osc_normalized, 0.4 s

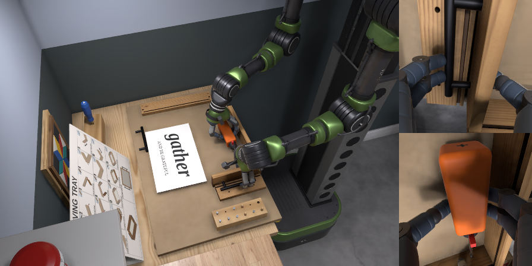R 412 -3 907, -30 14 -94, -95 -5 29, 35, tips 0 -24 143, 12 28 147, -12 29 147. L 423 200 901, 0 1 -100, 2 -100 -1, 45, tips 0 31 145, 12 -31 146, -12 -31 146. Base. Camera 734 798 1951, -16 -62 -77, -96 28 -3

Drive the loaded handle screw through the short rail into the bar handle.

[0.000, 0.055, 0.001, 0.000, 0.000, 0.000, 0.68, 0.000, 0.000, 0.000, 0.000, 0.000, 0.000, 0.000, 0.000, 0.000, 0.000, 0.000, 0.000, 0.000, 0.000, 0.000, 0.52, 0.000, 0.000, 0.000, 0.000, 0.000, 0.000, 0.000, 0.000, 0.000, 0.000, 0.000, 0.000]
